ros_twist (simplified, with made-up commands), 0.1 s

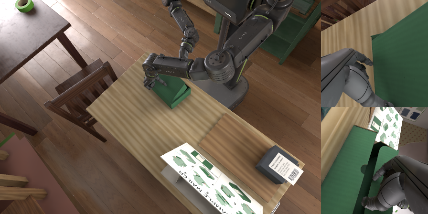R 392 -31 86, 89 -24 -39, 34 92 19, 24, tips 12 14 104, 13 65 105, 6 37 62, -9 34 55, -18 33 50. L 512 -13 84, -22 41 -88, -53 71 46, 57, tips 14 7 103, 13 -88 104, 5 -36 62, -9 -34 56, -18 -33 50. Base. Camera 762 471 1071, -17 -36 -92, -76 65 -11

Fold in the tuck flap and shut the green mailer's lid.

right_twist: {linear: {x: -0.020, y: 0.009, z: -0.030}, angular: {x: -0.23, y: -0.09, z: -0.10}}
right_gripper: {position: 0.025}
right_thumb: {thumb_x: 0.000, thumb_y: 0.000, thumb_z: 0.000}
right_index: {index_x: 0.000, index_y: 0.000, index_z: 0.000}
right_middle: {middle_x: 0.000, middle_y: 0.000, middle_z: 0.000}
right_ring: {ring_x: 0.000, ring_y: 0.000, ring_z: 0.000}
right_little: {little_x: 0.000, little_y: 0.000, little_z: 0.000}
left_twist: {linear: {x: -0.008, y: 0.020, z: -0.022}, angular: {x: -0.28, y: -0.20, z: 0.03}}
left_gripper: {position: 0.057}
left_thumb: {thumb_x: 0.000, thumb_y: 0.000, thumb_z: 0.000}
left_index: {index_x: 0.000, index_y: 0.000, index_z: 0.000}
left_middle: {middle_x: 0.000, middle_y: 0.000, middle_z: 0.000}
left_ring: {ring_x: 0.000, ring_y: 0.000, ring_z: 0.000}
left_little: {little_x: 0.000, little_y: 0.000, little_z: 0.000}
cmd_vel: {linear: {x: 0.000, y: 0.000}, angular: {z: 0.00}}
